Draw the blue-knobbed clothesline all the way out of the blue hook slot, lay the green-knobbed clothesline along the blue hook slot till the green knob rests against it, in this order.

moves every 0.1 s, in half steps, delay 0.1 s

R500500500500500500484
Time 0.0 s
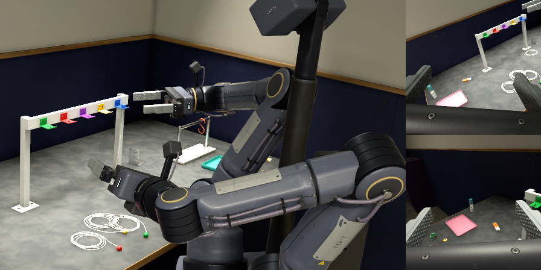C518 R466607643406507467467501594110e555578597 L470606527449507586581537545110e574578485

R498500509501502498500
R496502520501508496469
R493504539501516490500
R490504559503522484460
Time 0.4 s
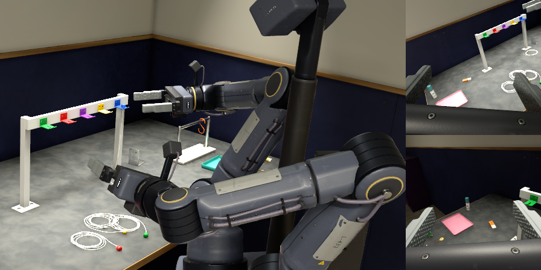C518 R466607646405510471471501596096e554578597 L470606527449507586581537545110e574578485

R484508578504528480500
R480510595504536477473
R480514601502538476500
R482516602502538476483
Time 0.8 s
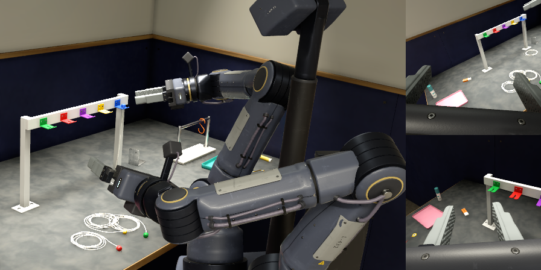C518 R462609664404525493493502600047e547575598 L470606527449507586581537546110e574578485

R482518602501538474500e442484519
R481518604498540475494e438484524
R482522602495538475500
R483524601494538476500
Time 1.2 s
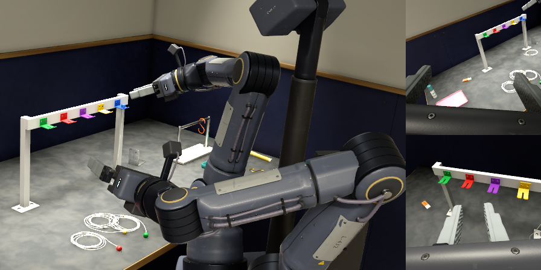C518 R457613687412543519522501598028e535571602 L470606527449507586581537546110e574578485

R482526605494540476500
R482528605491540477500
R483530601490538478500
R483532601488538480500
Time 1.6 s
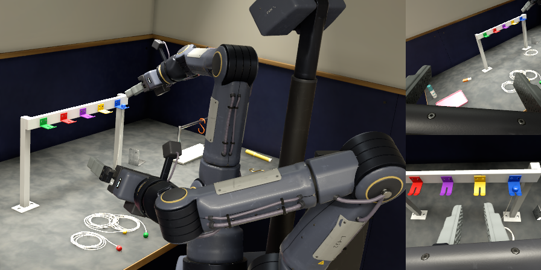C518 R453619709430560538549501587028e523570613 L470606527449507586581537546110e574578485

R485530592487534481500
R489528579489530485500
R493522562492524488500
R495512540494516492500
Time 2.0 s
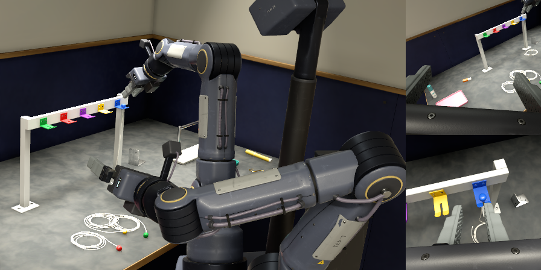C518 R450626728449572547568501573028e515572629 L470606527449507586581537546110e574578485

R497506519498510496500
R499502504
R501498498500500500500
hold
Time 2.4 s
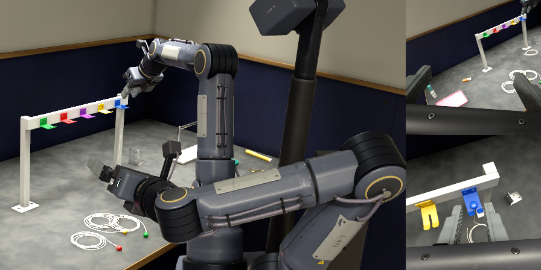C518 R449627732454574549572500569028e513574635 L470606527449507586581537546110e574578485

R503498500500500500497
R499502502500500500497
R493508505
R489518509
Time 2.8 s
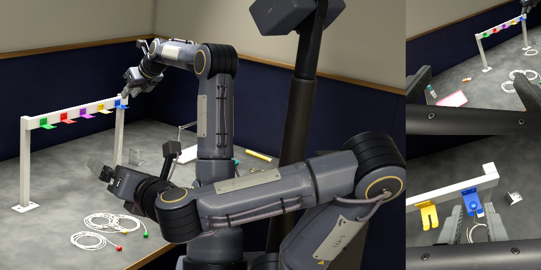C518 R449628733454574548572500569028e513574636 L470606527449507586581537546110e574578485

R484526516
R484528516500500500496
R490526512
R494516508
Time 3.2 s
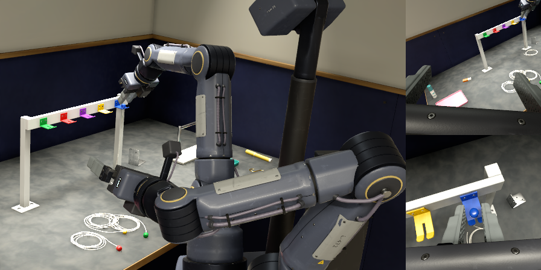C518 R446634736454575548572500569021e512576641 L470606527449507586581537545110e574578485

R496510505
hold
hold
R503498497500500500479
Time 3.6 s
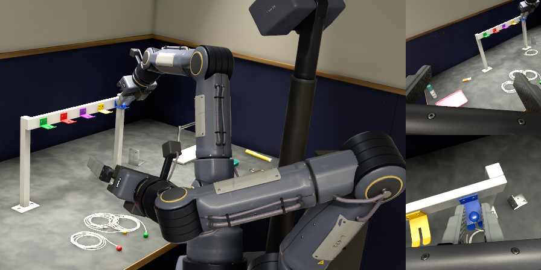C518 R445636737454575548572500569021e511577643 L470606527449507586581537545110e574578485

hold
R503500500
hold
hold
hold
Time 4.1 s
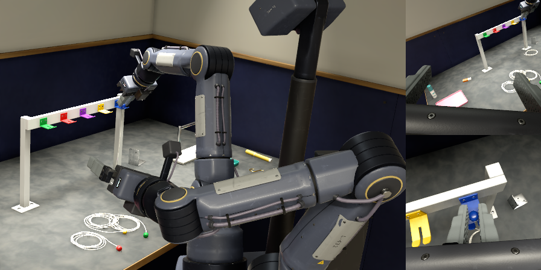C518 R445636737454575548572500569012e511577643 L470606527449507586581537546110e574578485

R501496498
R504494498
R511488493
R517486489
R527488481
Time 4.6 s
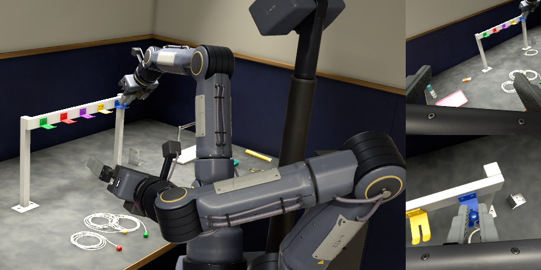C518 R446634736454575548572500569012e511576642 L470606527449507586581537545110e574578485

R535494474
R544504466500502500500
R549520460500504500500
R550540453500508500500
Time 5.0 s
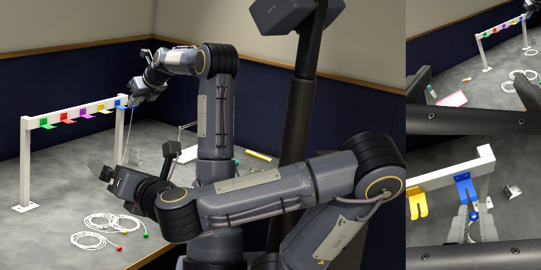C518 R454635730455575549573500568012e513574634 L470606527449507586581537545110e574578485

R548558449498510499500
R545574446498514499500
R542584447497516497500
R537592450497516497500e496498486
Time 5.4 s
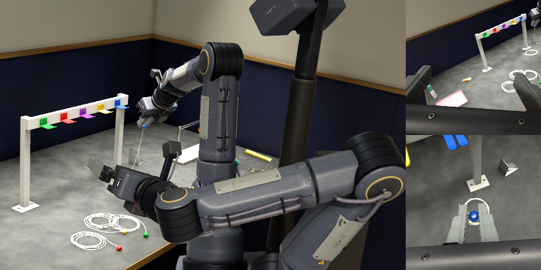C518 R464649719459575552579500562012e516571624 L470606527449507586581537546110e574578485

R533596455498516499500
R528596461497518500500
R524600462496518499500
R516602469497518497500
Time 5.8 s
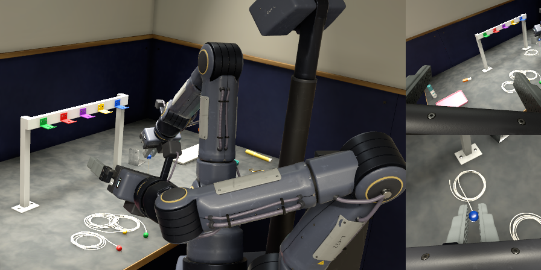C518 R471670710467576555586501551012e515571625 L470606527449507586581537546110e574578485

R512600476498516499500
R508584484498514499500
R503572487498510499500
R502552494
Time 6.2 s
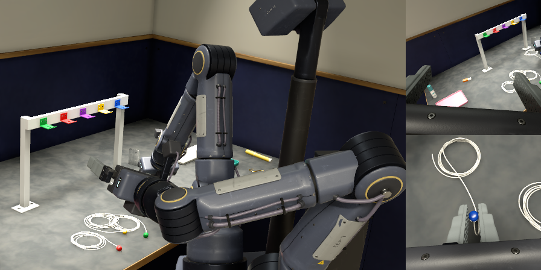C518 R473690705474577558591500541012e512576640 L470606527449507586581537545110e574578485

R501534498500502500500
R501520498
R500512497
hold
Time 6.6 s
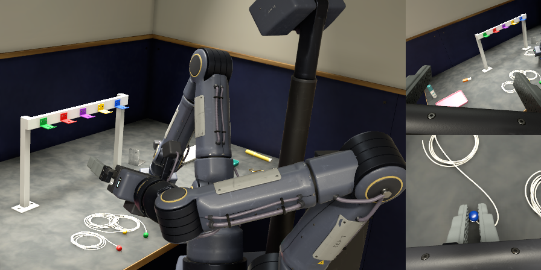C518 R473698705475578558592500539012e510580649 L470606527449507586581537545110e574578485

hold
R500500500
hold
R501500498500500500515
R501498498
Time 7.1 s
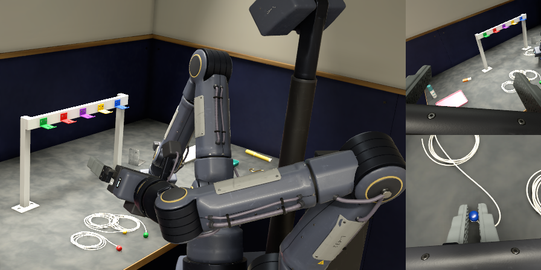C518 R473698705475578558592500539012e510581650 L470606527449507586581537545110e574578485

hold
hold
hold
R501492498
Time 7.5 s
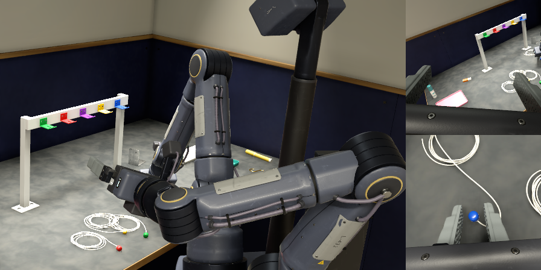C518 R473698705475578558592500539027e510581650 L470606527449507586581537545110e574578485

R502484494
R504476483500502500500
R506470471497506500500
R506466453496510499500
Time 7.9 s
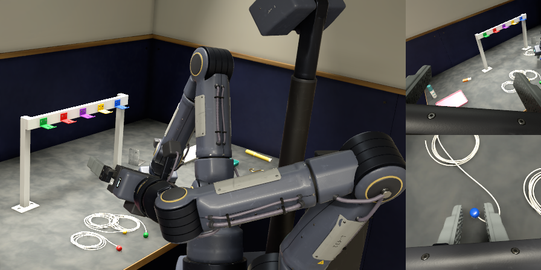C518 R473694702476578558592500538027e511578646 L470606527449507586581537546110e574578485

R507464433494514498500
R506470419491518498500
R508478410490522497500e520482433
R507488404487522497500e519486440
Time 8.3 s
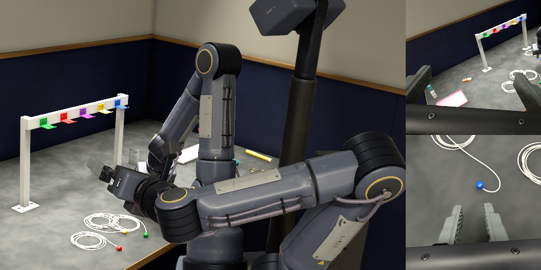C518 R474687687483581556596501528027e514573632 L470606527449507586581537546110e574578485

R507492399487524497500
R508498394487524497500
R509504396487524497500
R506508396487526500500
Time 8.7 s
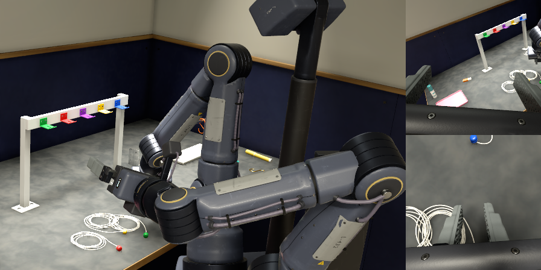C518 R476686665494586551599500511027e520570621 L470606527449507586581537546110e574578485

R505514397487526500500
R506516409487522500500
R506518421489518501500
R503514440492514501500
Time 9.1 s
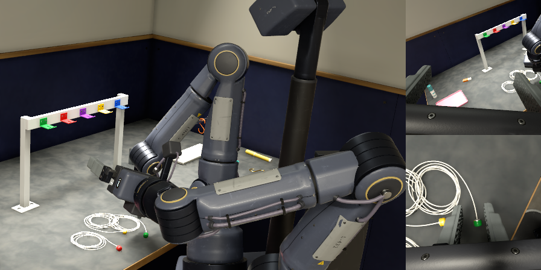C518 R477688644503590544600500494027e520571626 L470606527449507586581537546110e574578485

R501510459494510500500
R500506479497506500500
hold
hold
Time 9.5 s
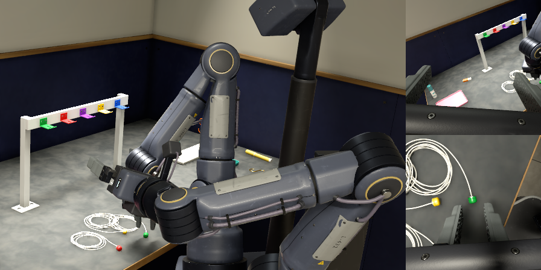C518 R478690636505591541599500487027e515573634 L470606527449507586581537546110e574578485

R500508506500502500500
R501516511501502498496
R503524515503502500500
R501528517504502501494e457532563
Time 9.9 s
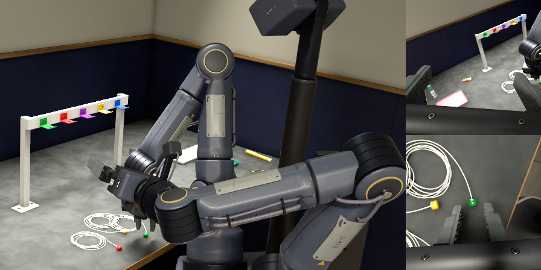C518 R478693638506591541599500486027e512575638 L470606527449507586581537546110e574578485

R501528517
R501524511
R503516505
R503508503
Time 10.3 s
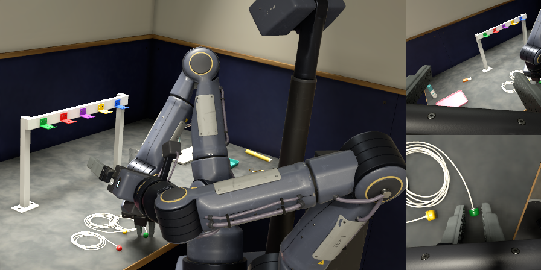C518 R478699641506590542599500485021e504581649 L470606527449507586581537546110e574578485

R502504501
R500500500501500498500
hold
R500498500500500500478
